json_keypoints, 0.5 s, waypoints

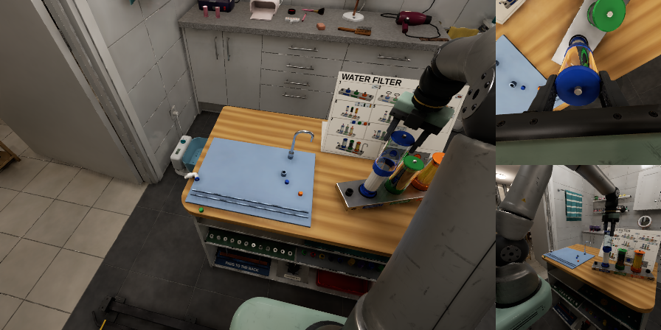R 543 -125 261, 0 0 -100, -50 -86 0, 56. Base. Camera 8 167 713, 63 14 -77, 22 -98 0
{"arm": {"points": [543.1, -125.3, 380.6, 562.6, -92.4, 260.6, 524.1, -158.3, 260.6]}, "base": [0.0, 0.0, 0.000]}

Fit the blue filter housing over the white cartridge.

{"arm": {"points": [542.8, -125.3, 292.8, 560.2, -96.3, 172.9, 526.2, -154.4, 172.8]}, "base": [0.0, 0.1, 0.000]}
